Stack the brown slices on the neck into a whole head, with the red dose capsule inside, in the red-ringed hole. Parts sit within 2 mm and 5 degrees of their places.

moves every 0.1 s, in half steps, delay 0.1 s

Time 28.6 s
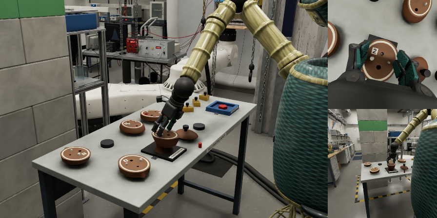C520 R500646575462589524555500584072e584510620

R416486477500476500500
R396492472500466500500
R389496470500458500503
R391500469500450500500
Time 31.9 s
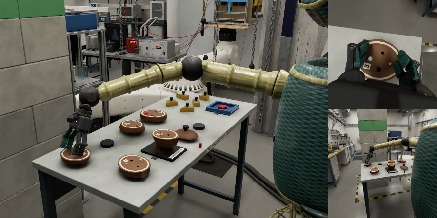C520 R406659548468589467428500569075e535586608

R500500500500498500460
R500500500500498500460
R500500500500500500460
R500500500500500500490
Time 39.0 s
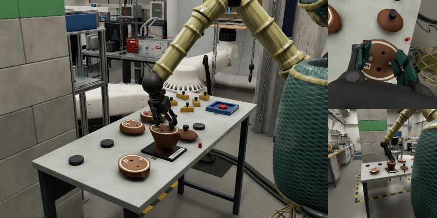C520 R505641577525589538584500445065e570503581

hold
hold
hold
R501498499
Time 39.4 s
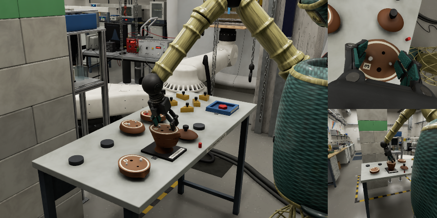C520 R505642577525589538584500445080e569503581

hold
hold
hold
R496486493
R490474485500496500500
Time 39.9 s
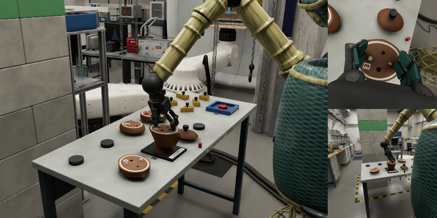C520 R505642577525589538584500445080e569503581

R474476464501484499500
R458488443506470497500
R448502430508456497500
R445512430510448496504
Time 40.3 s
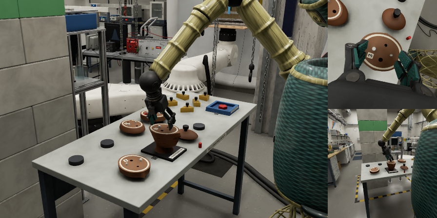C520 R499637570521588542590500456080e568503576

R450518434511444497500
R450522434511442500505
R452524434510440501500
R454524433510440501500
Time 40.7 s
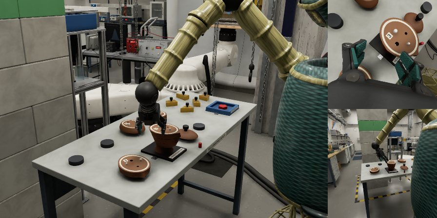C520 R488641555503584554600499495087e562507562

R454528433511442503500e477522469
R454530433510446504500e466534500
R457530438507456504500e466538512
R464526448504468504500e468538513
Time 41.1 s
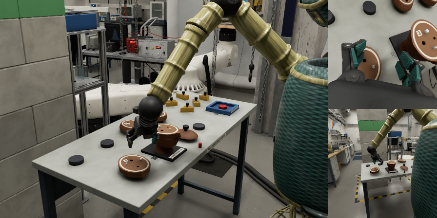C520 R478647540478579557593499537087e556512555

R475520459501480504500e473532516
R484514473500490503500e480526514
R490508487e487516507
R494504492
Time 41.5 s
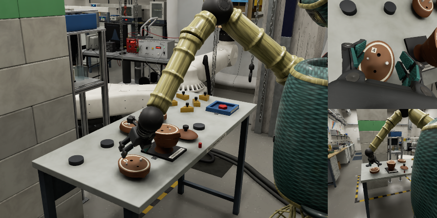C520 R472651531468578554586500551087e550519557

hold
hold
hold
hold
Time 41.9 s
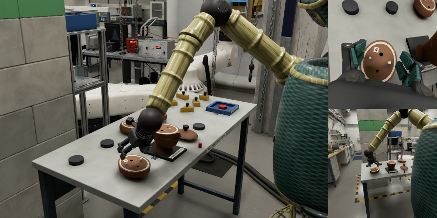C520 R471652530467578554586500552087e550520557

R500500500
hold
hold
R500514506500500500496
R500526508
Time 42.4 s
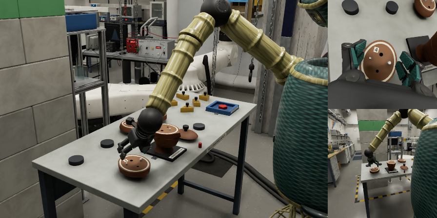C520 R471652530467578554586500552087e550520557

R500530506
R500526503
R499518501
R500510500
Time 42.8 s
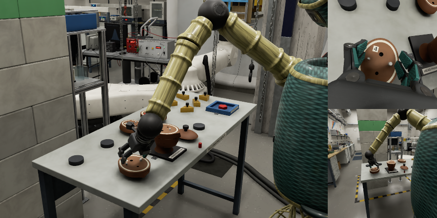C520 R471658531467578554586500552083e547523557

R500504500499498499500
hold
R501500501500500500500
R501500499500500500460
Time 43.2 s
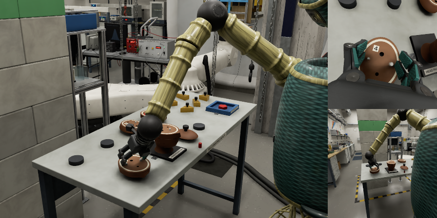C520 R471659532467578553585500552083e547524557

R500500497500500500460
R500500500500500500460
R501500501500500500490
R501500501500500500490
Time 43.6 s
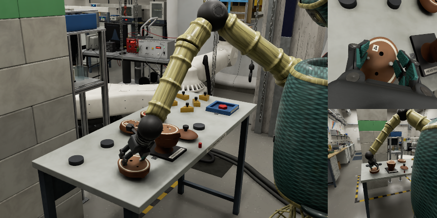C520 R471659531467578553585500552073e547524557

R500500500500500500490
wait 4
R501482501
R501458504500498500500
R506422511500494500500
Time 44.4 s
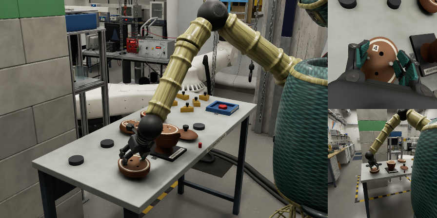C520 R471658532467578553585500552073e547523558

R514396522500488500500
R530388543500480500500
R542398566500476500500
R553420586500472500500
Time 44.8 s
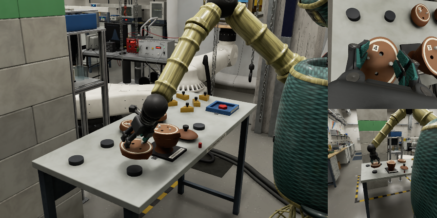C520 R474639537462578550580500560073e559510568

R562444600500472500500
R569470607501472501500
R569488607500474500500
R562504594501482499500
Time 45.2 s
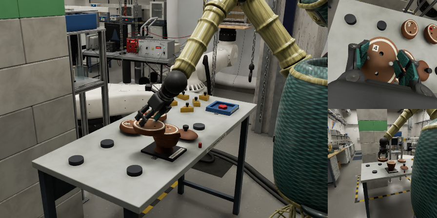C520 R487626557451577540565501576073e580497591

R551514577501488499500e552498564
R535518550
R522512529500498500500
R512508514
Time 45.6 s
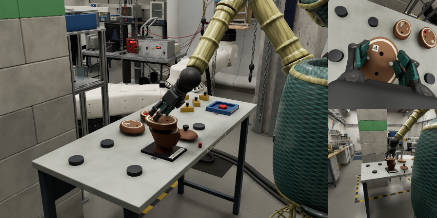C520 R498628575447577535556501583073e592497607

R504506507
R501504501
hold
R500498497
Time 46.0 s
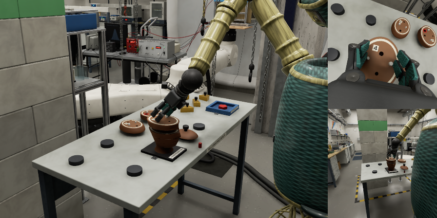C520 R500630577447577535556501583073e593498609

hold
hold
R503502497
R506506497501498499500
R506506497
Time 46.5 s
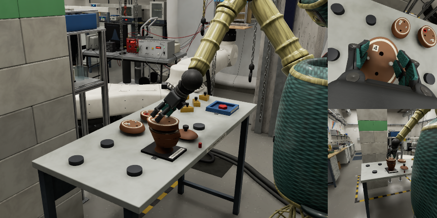C520 R500631577447577535556501583073e592498609

R503506497500500500500
R501508499
R500510500
R500510500
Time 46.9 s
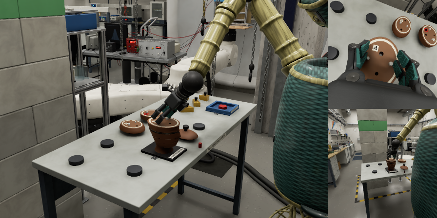C520 R500633576447577535555500583073e591498609

R501508499
R501502499
hold
hold
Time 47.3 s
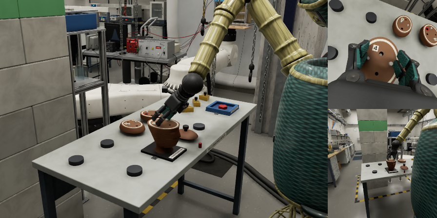C520 R500635576447577535555500583073e589500610

R500502500500500500515
hold
hold
hold
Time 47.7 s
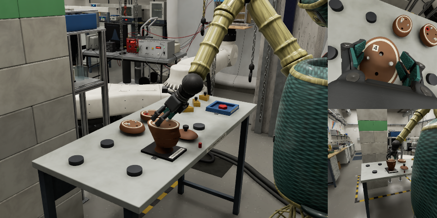C520 R500635576447577535555500583088e589500610

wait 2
R500484506
R499470518500504500500
R494468550500512500500
R488476584500522500500
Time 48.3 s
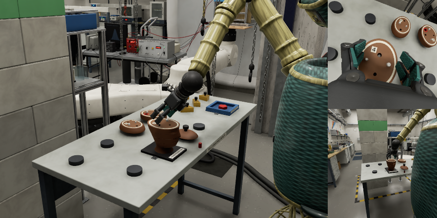C520 R500632578447577535556500583088e592498610

R483492606500534500500
R485508613501542501503e492512511
R486518612503546500500
R487522608503550500503
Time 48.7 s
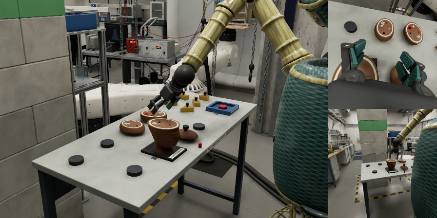C520 R497630600457577546574501568089e595499615

R489526606503552500500
R489528606503554500500
R489530603501556501500
R489532601501554501503
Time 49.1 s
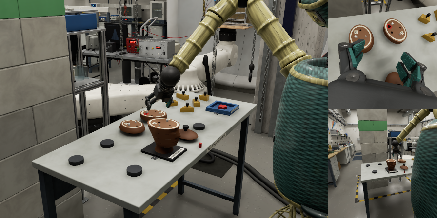C520 R494635623478577560594500535092e588506618

R487534602503552500500
R489536603503552500500
R487538605503548500500
R487538605503542500500
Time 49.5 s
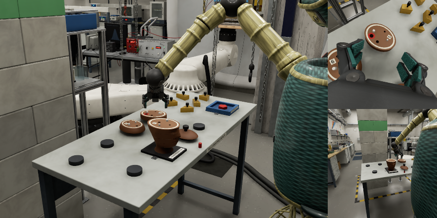C520 R492642646503577564600500496095e578517622

R489534595501532501500
R490530579501524501500
R494522555
R493514533501504501500
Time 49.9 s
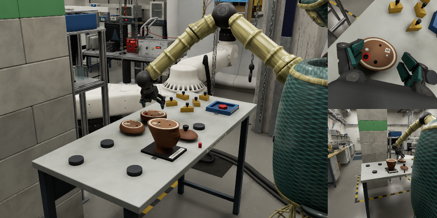C520 R489650666520576561595500470095e571529628

R496506518
R497502511
hold
hold
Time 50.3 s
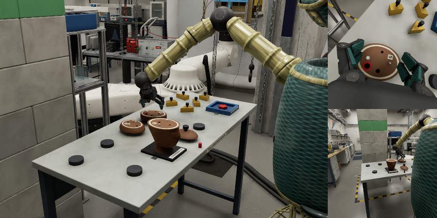C520 R488652672521576561595500468095e570533630

hold
hold
hold
R500512503500500500496
R502524507
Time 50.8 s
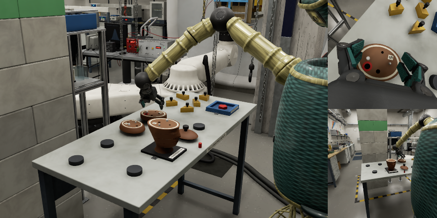C520 R488652672520576561595501468095e570533630

R502528507
R500524503
R500516500
R501508499
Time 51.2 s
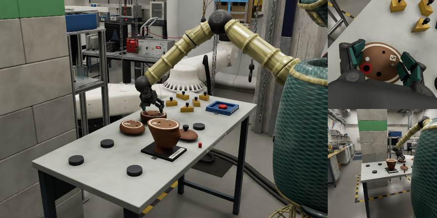C520 R489658673521576561595500468091e568536631

R501504499
hold
hold
R499498499499500499460
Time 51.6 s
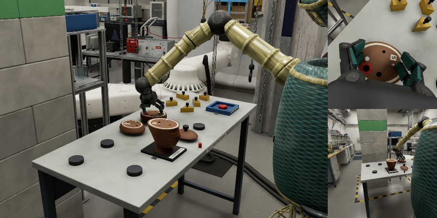C520 R489659673520576561595500468091e568537631

R499498499499500499460
R500500500500500500460
R501500499500500500490
R500500500500500500490
R500500500500500500490
hold
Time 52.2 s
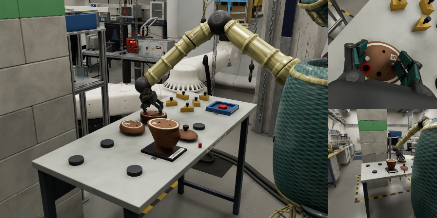C520 R489659673521577561595500468081e568537632

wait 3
R500484494500498500500
R498468484500492500500
R488448466501478501500
R478434448501464501500
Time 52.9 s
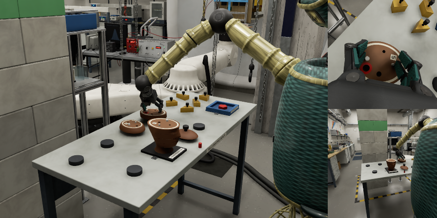C520 R488655672518577562596500472081e569535631

R464434440500450500500
R455444440499442499500
R454454447499438499500
R454458450500434500500
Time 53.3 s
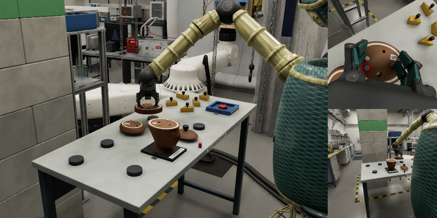C520 R480643659493576564599500511081e576523628

R458462448500432500500e543470511
R465464447500432500500e547476518
R471466444499432499500e551482528
R479468444497432500500e556488535
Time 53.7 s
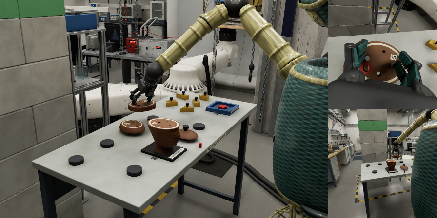C520 R471635648463576553581499558081e585517630

R488470441499432501500
R498472436500432500500
R508474432500432500500
R515474431499434501500
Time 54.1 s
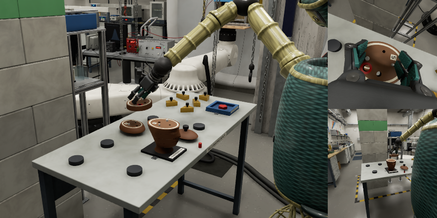C520 R469629634442576528542499591081e597515637

R522476435497440500500
R526478439499448499500
R529482439500450500500e553538560
R535484436500450500500e558568584
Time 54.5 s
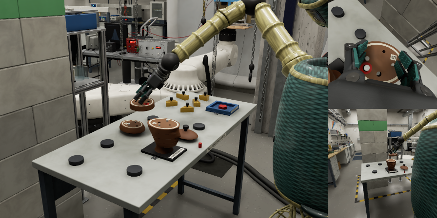C520 R474624620436576500500500600081e608514643

R540484436497448500500e555586590
R547482426497446500500e552596587
R551482416497444500500e542600577
R557482410499444499500
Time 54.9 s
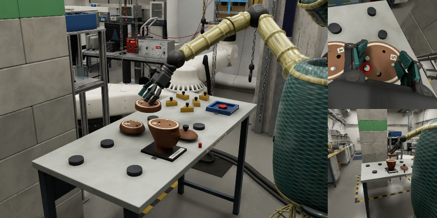C520 R483621605440576476462500593081e619530660

R558484409497444500500
R560490407497446500500
R557496407497452500500
R543506416499460499500
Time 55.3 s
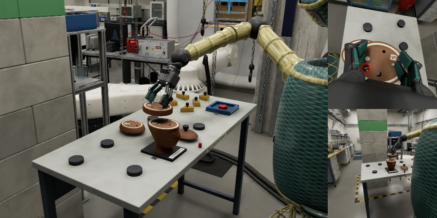C520 R495619585454576454429500570081e623546670

R530514429499470499500
R518520453499482499500
R510522479
R504516493
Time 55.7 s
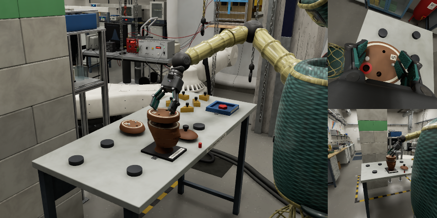C520 R501622572464576446417500556081e618551671

R503508497500500500500
R501504499
hold
hold
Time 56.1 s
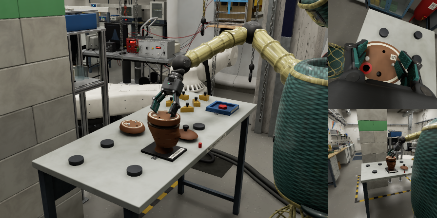C520 R501624572464576446417500556081e617552671

hold
R500500500501500501500
R500504503
R500506503
R501506501
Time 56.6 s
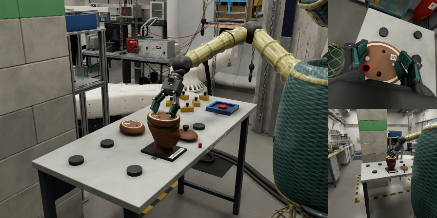C520 R501625572464576446417500556081e617552671

R501508499
R501508499
R501508499
R500506500
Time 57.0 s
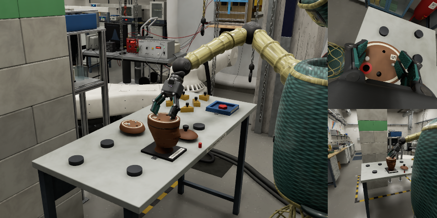C520 R501627572464576446417500556081e617553671

hold
R501502499
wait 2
R500504497500500500515
hold
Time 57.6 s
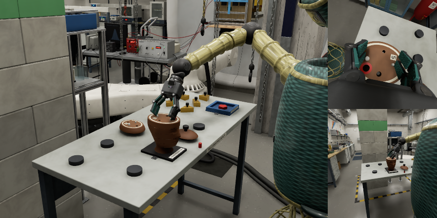C520 R501628572464576446417500556081e617553671

hold
R500500500
hold
hold
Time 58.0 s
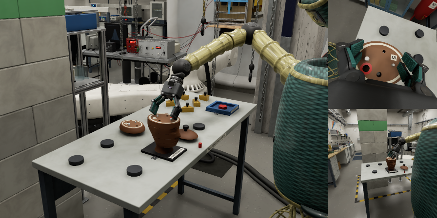C520 R501629572464576446417500556096e616553671

hold
R503482500
R513464501500498500497
R541452509501494499500
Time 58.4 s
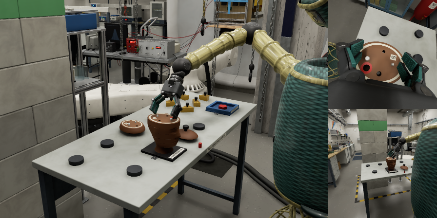C520 R502626573464576446417500556096e617553671

R572458517503490497478e572502520
R598486526504486499500
R614522530506480497465
R612556528504478496500
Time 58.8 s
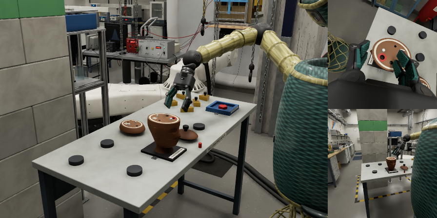C520 R519621577469578445412499548069e631554676

R599578524506476494479
R584594520506478494500
R569604515506480497500
R550600512506484497500
